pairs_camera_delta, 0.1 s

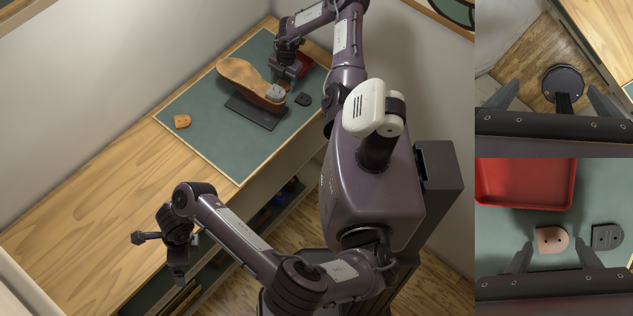R 164 -272 2078, -1 53 85, 83 48 -29, 68. L -133 242 1387, -1 53 85, -2 -85 53, 110. Base. Camera 1669, 1 -52 -85

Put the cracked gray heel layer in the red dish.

R: position x=-1 y=-22 z=-45 rotation rx=+0.0 ry=+0.0 rz=+0.0 | L: position x=+0 y=+0 z=+0 rotation rx=+0.1 ry=-0.1 rz=+0.0 | base forward=+0 left=+0 turn_left=+0.0
